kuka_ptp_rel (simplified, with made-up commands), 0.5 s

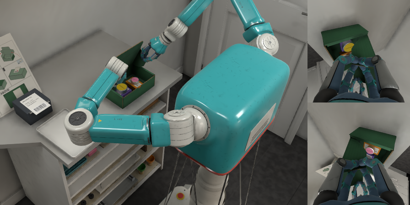R joints 121 50 -126 116 -125 20 159, 501 -98 149, 49 41 -77, -74 67 -11, 3, tips 0 -7 119, 8 0 120, 0 10 123, -9 0 122. L joints 69 53 -60 116 -119 63 120, 503 94 150, 48 -43 -76, 74 66 10, 4, tips 0 7 119, 9 0 120, 0 -10 122, -9 0 122. Torso joints 472. Base. Camera -356 917 1164, 44 -56 -70, -77 -64 3

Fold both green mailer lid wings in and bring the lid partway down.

R: PTP_REL {A1 -24.55, A2 5.06, A3 17.87, A4 7.06, A5 -30.20, A6 19.09, A7 5.13}
R: GRIP(0.0)
R: SET_thumb({thumb_x 0.0, thumb_y -2.0, thumb_z 2.0})
R: SET_index({index_x 0.1, index_y 1.0, index_z 0.1})
R: SET_middle({middle_x 0.0, middle_y -0.7, middle_z -0.9})
R: SET_ring({ring_x -0.1, ring_y 0.0, ring_z -1.0})
L: PTP_REL {A1 -10.81, A2 -0.14, A3 -2.04, A4 6.54, A5 -23.78, A6 -5.85, A7 4.81}
L: GRIP(0.0)
L: SET_thumb({thumb_x 0.0, thumb_y 2.0, thumb_z 2.4})
L: SET_index({index_x 1.0, index_y 0.0, index_z 1.0})
L: SET_middle({middle_x 0.0, middle_y 0.7, middle_z -0.9})
